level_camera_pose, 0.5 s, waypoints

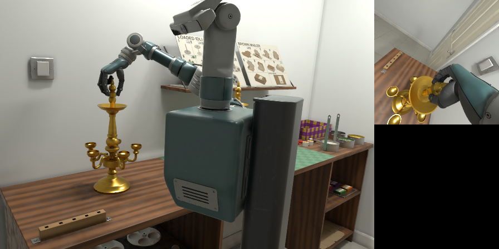R -289 137 1189, -2 100 -2, -84 -2 -54, 25, tips 16 23 125, 24 63 126, 6 64 126, -10 40 66, -21 39 60. Base. Camera 534, 1 21 98, 100 -5 0
R428534547498600498416498446025t500500500i500500500m500500500r500500500l500500500 B500500500

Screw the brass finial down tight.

R428534547499600499412499453008t503530491i498487495m499487494r500500494l501501496
